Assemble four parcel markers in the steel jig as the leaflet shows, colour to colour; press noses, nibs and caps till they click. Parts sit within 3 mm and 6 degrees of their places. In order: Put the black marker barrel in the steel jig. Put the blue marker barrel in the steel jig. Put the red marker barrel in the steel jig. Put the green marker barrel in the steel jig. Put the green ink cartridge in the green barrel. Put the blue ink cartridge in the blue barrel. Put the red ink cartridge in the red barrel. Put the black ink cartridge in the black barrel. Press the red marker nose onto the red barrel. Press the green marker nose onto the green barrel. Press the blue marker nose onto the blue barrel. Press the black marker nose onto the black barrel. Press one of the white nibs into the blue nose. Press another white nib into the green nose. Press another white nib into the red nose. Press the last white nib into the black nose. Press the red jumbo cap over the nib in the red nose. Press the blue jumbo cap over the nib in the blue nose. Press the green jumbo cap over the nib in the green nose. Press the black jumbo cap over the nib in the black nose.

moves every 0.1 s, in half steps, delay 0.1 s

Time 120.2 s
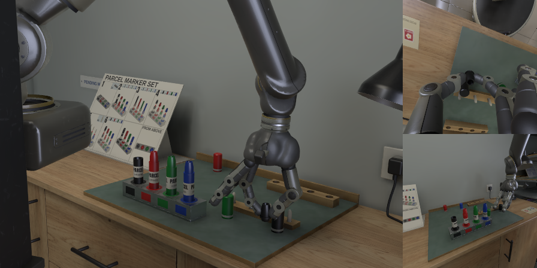C513 R531594500495600503411495546013t500481675i530607670m500517677r470610669e483443478

R474406520500492500500i500495503r500497502
R457420535499492503500i500501499r500501499
R438444551499492503500
R427468564500492500500
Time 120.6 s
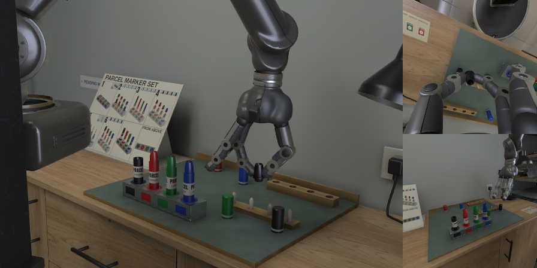C513 R524571506495600502408495539013t500481675i530600675m500517677r470603674e465429477

R420486567500492500500
R418494568499490503500
R420498567499490503500
R420500567500492500500
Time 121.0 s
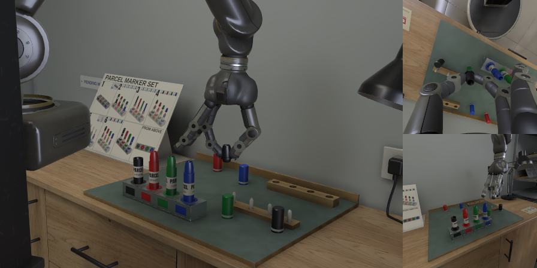C513 R508568519495600502406495534013t500481675i530603673m500517677r470603674e458425481

R418498568500492500500
R420498567501492502500
R420498567501492502500
R420498567501492502500
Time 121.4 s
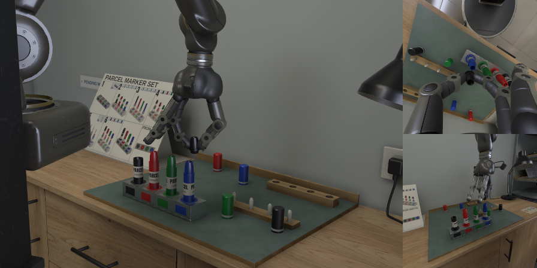C513 R488568536495600501404495527013t500481675i530603673m500517677r470603674e450423488

R418498568503492501500
R420498567502490499500
R421502566500490500500
R421512566501492502500
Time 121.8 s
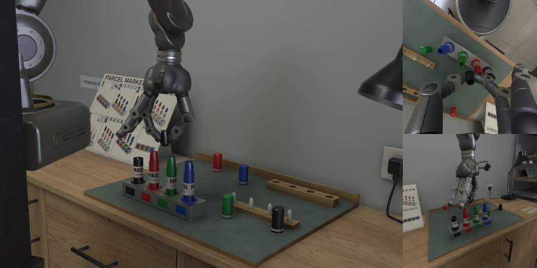C513 R470568551496600501402495520013t500481675i530603673m500517677r470603674e445423494

R432530556501494502500
R447544542501492502500
R470542524
R489530510
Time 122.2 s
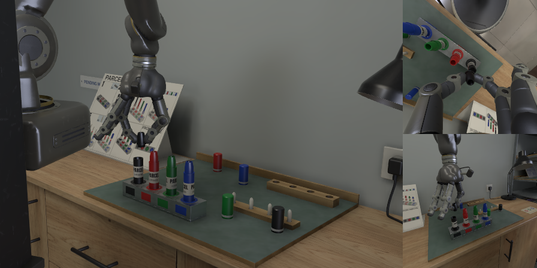C513 R457574561495600500401495515013t500481675i530603673m500517677r470603674e446427503

R498516501
R500506500
hold
hold
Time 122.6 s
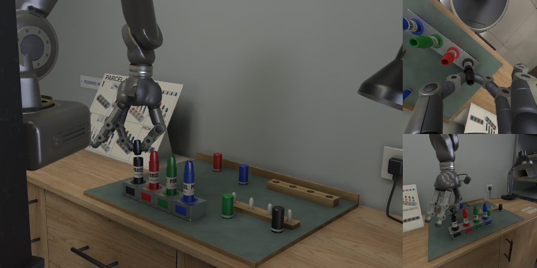C513 R456578563494600501401494515013t500481675i530603673m500517677r470603674e447429506

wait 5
R502506499499500503500
R504514498500500504500
R504516498
R502514499
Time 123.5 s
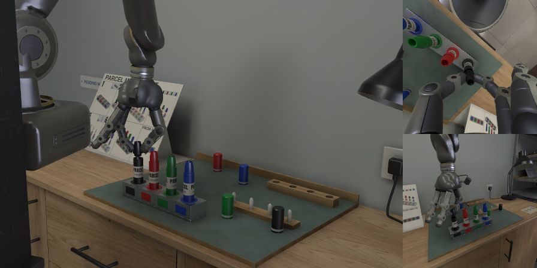C513 R456580563493600501401493515013t500481675i530603673m500517677r470603674e449430506

R498516501
R498518501
R502516499
R501520497498500501500
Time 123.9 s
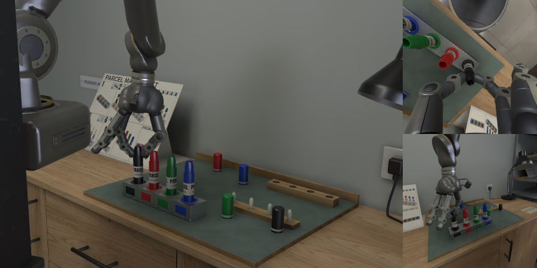C513 R456583563492600501401492515013t500481674i530603673m500517677r470603674e450431508

R499522498
R499524498
hold
hold
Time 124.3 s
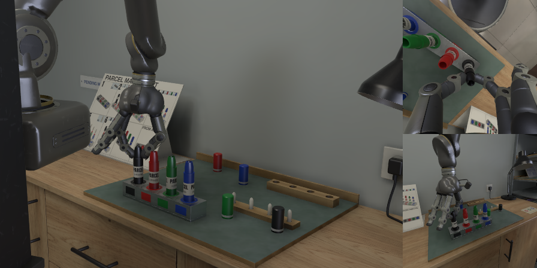C513 R456583563492600501401492515012t500482674i530603673m500517677r470603674e451432509

hold
hold
hold
R499522498
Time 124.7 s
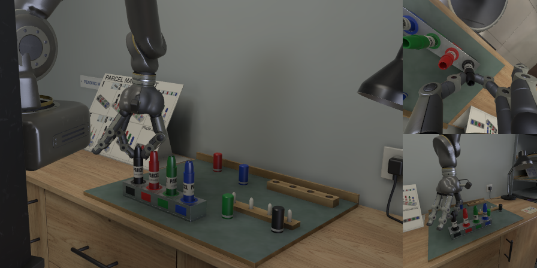C513 R456583563492600501401492515013t500481674i530603673m500517677r470603674e451432509

hold
hold
hold
hold
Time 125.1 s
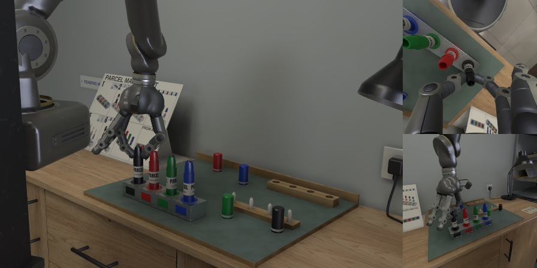C513 R456583563492600501401492515012t500482674i530603673m500517677r470603674e451432509

hold
hold
R499512498t500525488i500503498m500460478r500503498
R499504498t500506498i500501500m500489497r500501499
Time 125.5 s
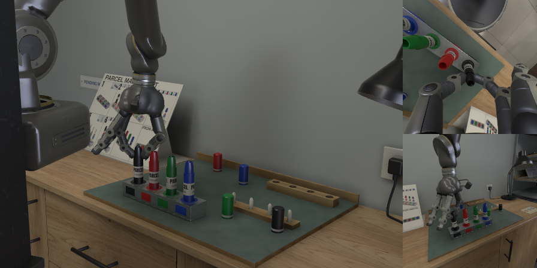C513 R456583563492600501401492515012t500481674i530603673m500517677r470603674e451432509

R499500498t500499500m500500501r500501500
R499494498t500498500m500501500
R500482500t500498499m500502499
R500464500t500496500i500502499m500505499r500504498e479480481
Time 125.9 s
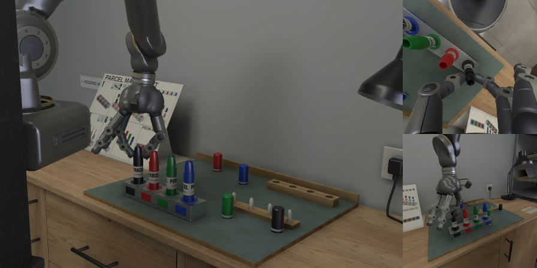C513 R456583563492600500401492515018t500479675i530603673m500519678r470602674e451432508

R504440498500502500500t500494501i500511492m500506500r500512492
R508426494500506500500t500494501i500515489r500516489
R532440484500510500500t500496501r500511492
R558468473500510500500r500506495
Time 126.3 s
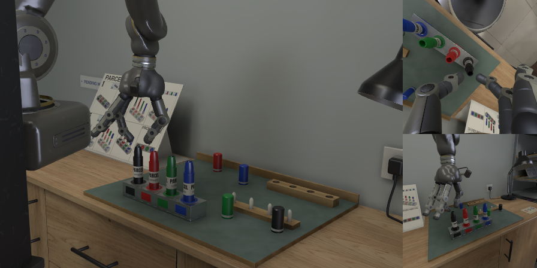C513 R458569562492600501402492518029t500473675i530611668m500525678r470614666e444424498

R581494461500514500500r500507494
R594510455498516501500i500505496r500507494
R595518452500516500500i500505496r500507494
R596518454500516500500i500505496
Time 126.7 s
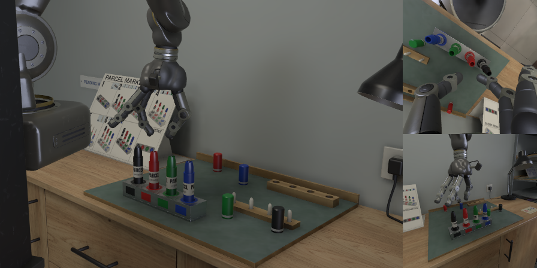C513 R473567554492600502404492527030t500472675i530616665m500526678r470621660e448425495

R597518452500516500500i500505496
R597518453500516500500i500505496
R595518452500516500500i500505495
R596516454499516498500
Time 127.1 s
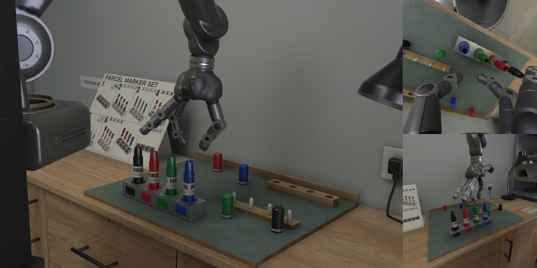C513 R495571544491600503408491539030t500472675i530621661m500526678r470624657e458428492

R596516454501516497500i500504496
R595516452501514497500
R595516452499516498500
R596516454500516500500
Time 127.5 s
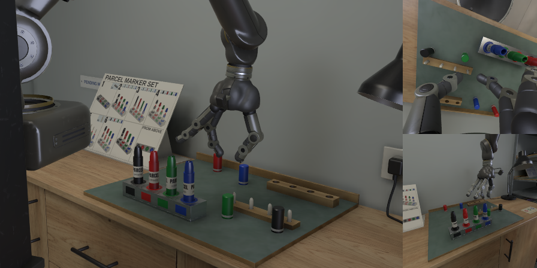C513 R516575533492600504413491549030t500472675i530621661m500526678r470624657e469434488

R596518454500516500500
R595520452501516497500i500505496
R584530458501514497500
R568542466499514498500
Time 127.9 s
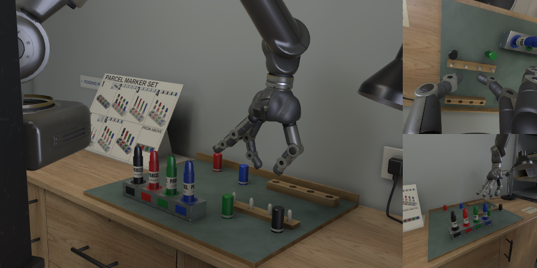C513 R538579523493600505420491560030t500472675i530622660m500526678r470624657e480442485

R544564480499514498500i500501499
R519576493501512497500
R502560499502508499500
R498536501
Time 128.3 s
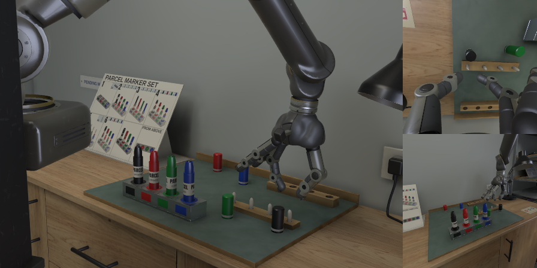C513 R548592517493600506427491568030t500472675i530625656m500526678r470624657e490453485

R498518501
R498508501
hold
hold
